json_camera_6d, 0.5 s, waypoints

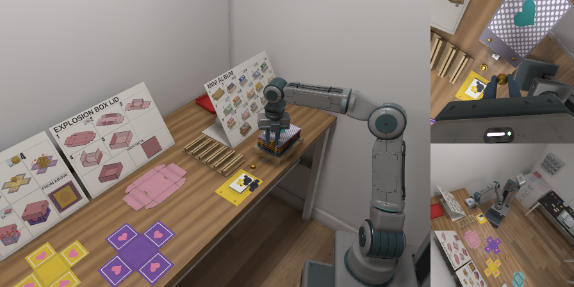R 217 -7 1250, 5 77 63, 100 -4 -2, 23. Base. Camera 924, -5 -77 -63
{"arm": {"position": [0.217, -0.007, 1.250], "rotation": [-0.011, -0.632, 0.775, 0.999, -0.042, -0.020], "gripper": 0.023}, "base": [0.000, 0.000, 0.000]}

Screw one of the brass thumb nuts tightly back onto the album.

{"arm": {"position": [0.251, -0.028, 1.270], "rotation": [-0.663, -0.450, 0.598, 0.747, -0.447, 0.492], "gripper": 0.018}, "base": [0.000, 0.000, 0.000]}
